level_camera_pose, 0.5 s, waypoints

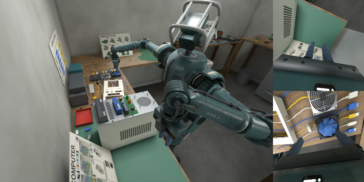R -199 665 1232, 1 100 0, -31 0 95, 109. L 112 433 285, 0 100 0, 49 0 -87, 27. Base. Camera 759, 1 60 80, 100 -2 0
R450666558501600500469500595109 L528608321500600500549500413027 B500500500

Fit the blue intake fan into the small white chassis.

R448671571500600500470500595108
